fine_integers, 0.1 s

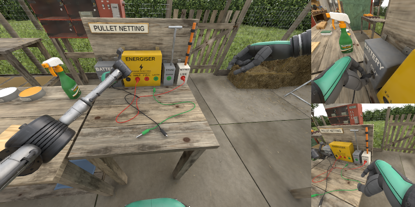R 523 -334 248, -3 65 -76, 100 4 0, 11, tips 15 28 124, 15 66 126, 7 43 74, -10 40 66, -21 39 60. L 750 193 67, 62 -3 -79, -3 -100 1, 3, tips 17 -34 125, 16 -58 125, 7 -45 63, -10 -43 56, -22 -42 51. Base. Head -5 32. Camera 182 -8 421, 71 -7 -70, -9 -100 2
52261,-33381,24762,-17650,-18464,-6532,1120,1474,2828,12408,1516,6554,12552,668,4340,7448,-995,4005,6612,-2111,3897,5993,74987,19314,6664,29520,-442,10173,255,1674,-3407,12451,1575,-5821,12546,656,-4504,6309,-983,-4337,5606,-2183,-4183,5130,0,0,0,-873,5601

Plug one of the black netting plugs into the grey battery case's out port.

52293,-33380,24747,-17649,-18462,-6529,1104,1481,2825,12405,1503,6551,12479,664,4335,7451,-1003,4008,6569,-2147,3963,5983,75312,19280,6623,29509,-446,10199,0,1974,-6107,11351,2075,-3121,11246,648,-4480,6283,-983,-4237,5706,-2115,-4098,5091,9,-2,1,-871,5600
